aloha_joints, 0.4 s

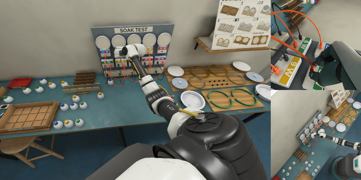R joints 39 22 77 40 -57 -88, 699 -381 255, 72 -38 -57, 48 88 1, 1, tips 15 36 125, 17 59 127, 6 45 63, -10 43 56, -22 42 51. Torso joints 438. Base. Head -36 50. Camera 56 -51 717, 52 -38 -77, -59 -81 0
[0.683, 0.378, 1.339, 0.696, -0.988, -1.536, 0.01, 0.015, 0.036, 0.125, 0.017, 0.059, 0.127, 0.006, 0.045, 0.063, -0.010, 0.043, 0.056, -0.022, 0.042, 0.051, 0.438, 0.000, 0.000, 0.000, -0.629, 0.868]

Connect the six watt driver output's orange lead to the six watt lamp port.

[0.700, 0.378, 1.293, 0.722, -0.969, -1.575, 0.00, 0.018, 0.045, 0.122, 0.017, 0.049, 0.123, 0.006, 0.045, 0.063, -0.010, 0.043, 0.055, -0.022, 0.042, 0.050, 0.438, 0.000, 0.000, 0.000, -0.629, 0.868]
